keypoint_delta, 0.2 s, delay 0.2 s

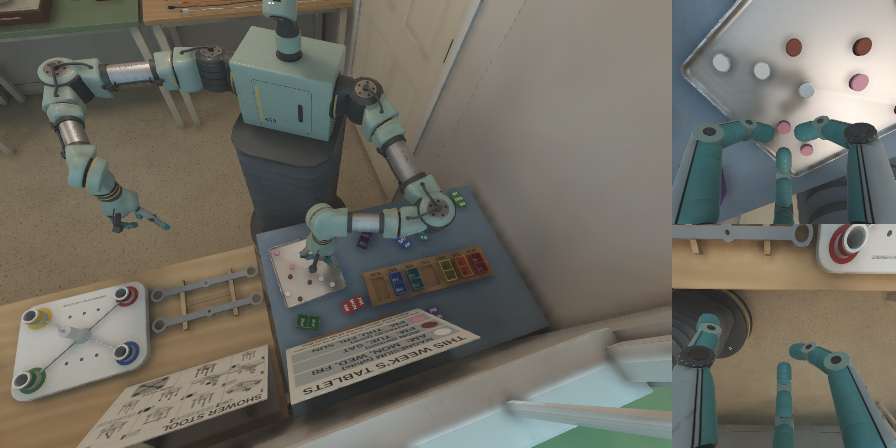R -533 860 444, 0 100 0, -98 0 21, 62, tips 0 -85 146, 13 8 147, -14 8 147. L 21 932 375, 0 100 0, -97 0 -25, 24, tips 0 21 132, 17 -10 132, -17 -10 132. Base. Camera 959, 7 88 47, 100 -7 0

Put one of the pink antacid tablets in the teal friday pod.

R500500500496500501504500499t500501500i500500500m500500500 L501523500495499498504499501t500500500i501500500m499500500 B500500500
